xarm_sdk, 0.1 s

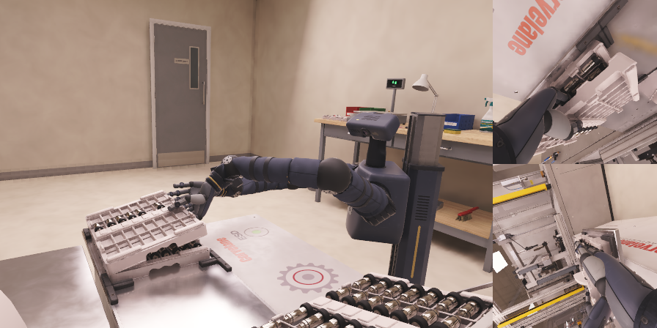R 688 325 857, 12 77 62, 74 35 -58, 29, tips 56 104 74, 26 141 100, 4 153 102, -18 145 97, -40 123 85. L 659 512 812, 78 62 -6, 5 3 100, 15, tips 15 -37 124, 22 -67 125, 4 -67 125, -12 -66 121, -28 -73 109. Camera 260 1369 1158, 21 -95 -21, -97 -22 4
right.set_servo_cartesian([687.9, 325.4, 857.3, -43.1, -31.7, -38.4])
right.set_gripper_position(253)
right.move_thumb(55.6, 103.6, 74.2)
right.move_index(26.2, 141.2, 100.0)
right.move_middle(4.2, 153.1, 102.2)
right.move_ring(-17.5, 144.7, 97.3)
right.move_little(-39.9, 122.7, 85.4)
left.set_servo_cartesian([659.2, 512.0, 811.9, 93.2, -0.1, 128.2])
left.set_gripper_position(129)
left.move_thumb(15.4, -37.1, 123.7)
left.move_index(21.7, -66.7, 125.4)
left.move_middle(4.1, -66.6, 125.3)
left.move_ring(-12.5, -66.1, 121.3)
left.move_little(-27.7, -72.6, 108.9)

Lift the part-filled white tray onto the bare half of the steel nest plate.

right.set_servo_cartesian([687.2, 325.0, 858.2, -43.0, -31.8, -38.4])
right.set_gripper_position(254)
right.move_thumb(55.4, 104.1, 74.4)
right.move_index(26.4, 143.4, 97.0)
right.move_middle(4.1, 153.3, 102.0)
right.move_ring(-17.4, 144.9, 97.1)
left.set_servo_cartesian([654.7, 507.1, 814.1, 92.9, 0.1, 128.4])
left.set_gripper_position(1)
left.move_thumb(19.1, -66.5, 108.5)
left.move_index(20.0, -49.2, 120.2)
left.move_middle(4.4, -54.8, 120.6)
left.move_ring(-12.5, -61.9, 120.3)
left.move_little(-27.7, -70.9, 108.9)
